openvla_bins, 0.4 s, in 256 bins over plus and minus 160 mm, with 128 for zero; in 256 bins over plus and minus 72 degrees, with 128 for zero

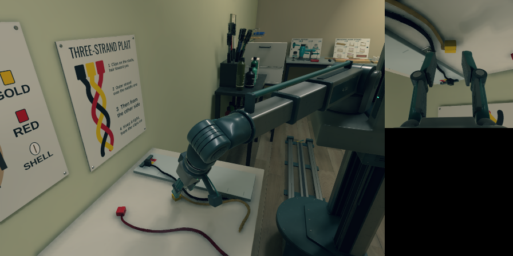R -25 173 625, -26 64 72, -80 28 -53, 37. Base. Camera 1271, -2 -90 -43

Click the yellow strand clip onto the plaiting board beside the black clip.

126 132 130 129 129 128 99 128 128 128
